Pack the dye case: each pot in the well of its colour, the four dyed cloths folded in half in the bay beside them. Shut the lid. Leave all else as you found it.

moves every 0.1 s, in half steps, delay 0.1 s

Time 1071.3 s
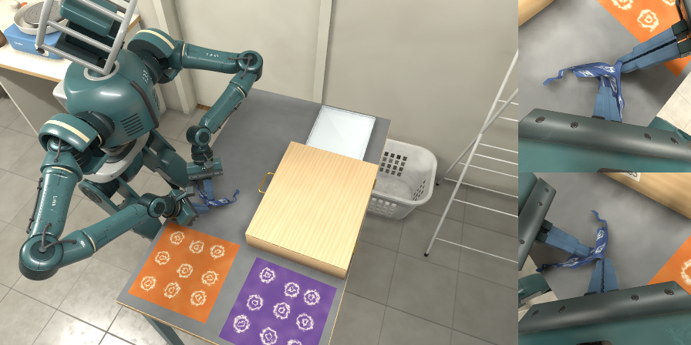C553 R446767421555574539555504416002e367699348 L448769433510585449401501483000e483706522

R493498477491494508500
R491498474493494510500
R491498474493496510500
R493498475491496510500
R493498475491494510500e503480503
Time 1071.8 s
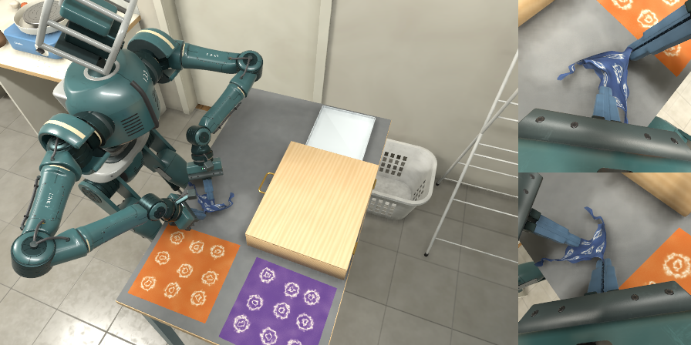C553 R443766414547581535558502419002e365695348 L448769433510585449401501483000e483706522

R493498475491494510500e506472502
R494498477493494510500e513466504
R493498483493494510500e531440509
R494498479491496510500e536418513
R495498482e525440514
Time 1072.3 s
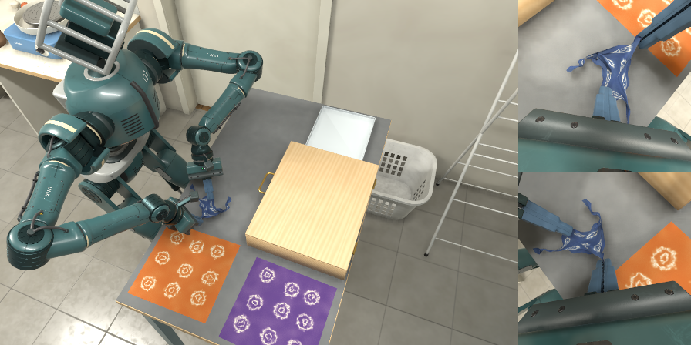C553 R442765408538588530562500422002e368685349 L448769433510585449401501483000e483706522

R497500491
hold
R502500501498500499500
hold
R500502500500500500500
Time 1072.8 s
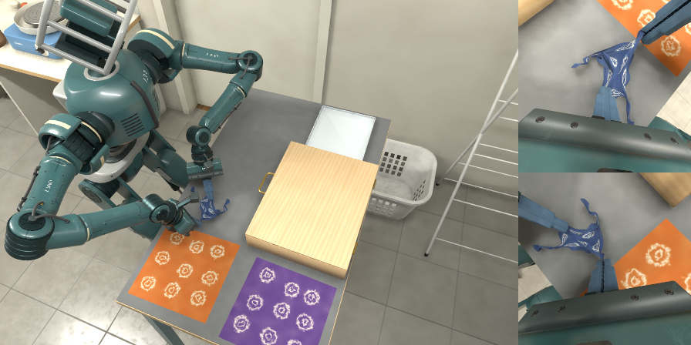C553 R441765406536589528562499422002e371677351 L448769433510585449401501483000e483706522

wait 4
L499504502
L499500502
L502490501504502501500
R500498500 L504480499508502500500
L509478492516506501500
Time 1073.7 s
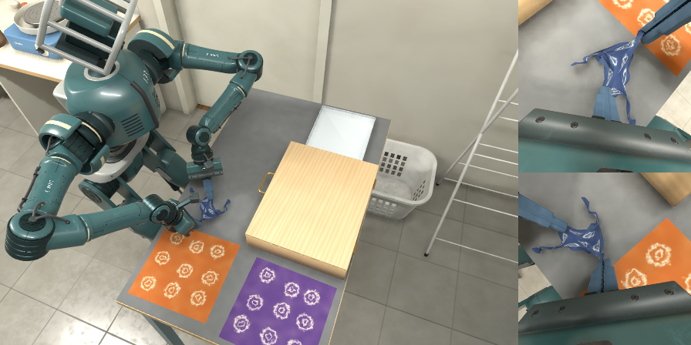C553 R441765406536589528562499422002e371677351 L448768433509586450401501483000e483705522

L512482487525508501500
L514490481529510501500
L515496479529510503500
L515502478529510503500
L516504476529510501500
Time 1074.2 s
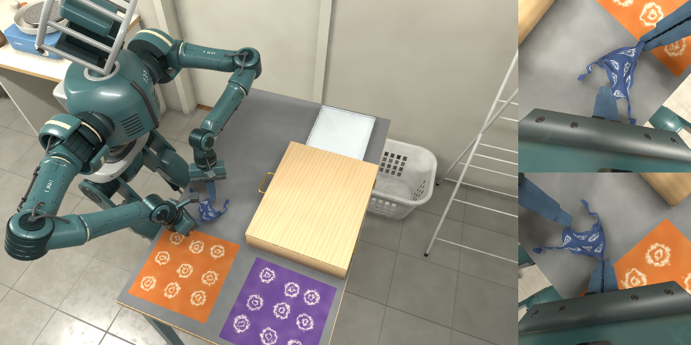C553 R441765406536589528562499422002e371677351 L451765430505595469400503491000e482696512

L512508476529510501500
L508512480527510502500
L507514483522508503500
L506512487518506502500
L502508492513504500500
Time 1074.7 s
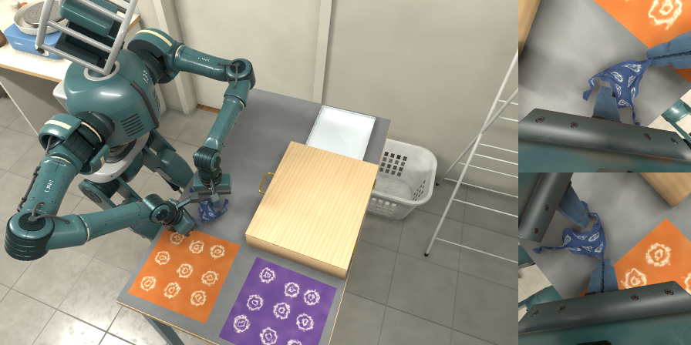C553 R441765406536589528562499422002e371677351 L454767424501600494400501500000e476696497

L501506496509504499500
L501504498
hold
hold
hold
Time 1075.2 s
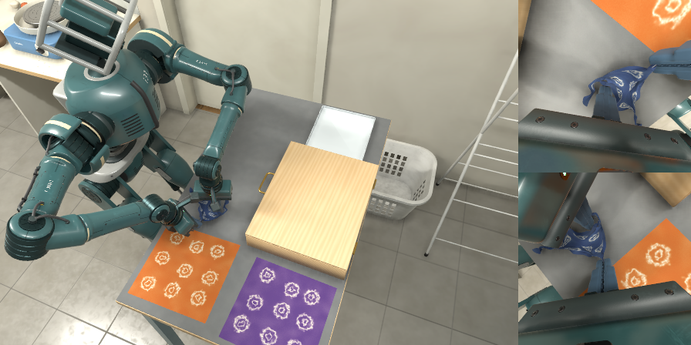C553 R441765406536589528562499422002e371677351 L454768423501600502400501503000e474697492

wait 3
L501502498500502500500
L501504496500506500500
L499506496499510502500
L500508494499512502500
L501508496500510500500
